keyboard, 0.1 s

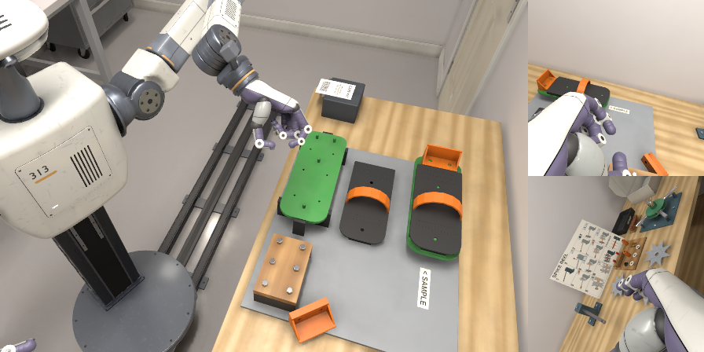R -305 552 114, 97 20 14, 7 29 -95, 96, tips 15 -12 123, 21 106 124, 4 106 125, -13 107 122, -28 104 102. L 31 546 527, 8 70 -71, -99 -3 -14, 13, tips 17 -26 107, 17 -66 108, 6 -44 74, -10 -40 66, -21 -39 59. Base. Camera 880, -1 76 65, 100 1 0

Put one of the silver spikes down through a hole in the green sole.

L> d4 f11 s2 i3 e2 l1 x2 thumb 0 -2 1 index 0 -1 1
